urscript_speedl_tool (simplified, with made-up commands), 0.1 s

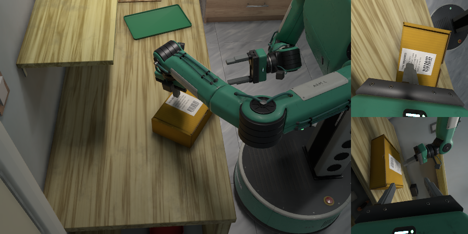R 192 886 912, -98 15 -16, -16 -98 10, 79. L 7 931 855, 11 98 18, 87 -1 -49, 0. Base. Camera 1048, 0 78 63, 100 0 0

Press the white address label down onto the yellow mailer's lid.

right: speedl(in_tool([0.000, 0.000, 0.000, 0.00, 0.00, 0.00]), a=5)
right: rq_move(71)
left: speedl(in_tool([-0.001, -0.027, 0.095, 0.00, 0.00, 0.00]), a=5)
left: rq_move(255)
set_base([0.000, 0.000, 0.00])
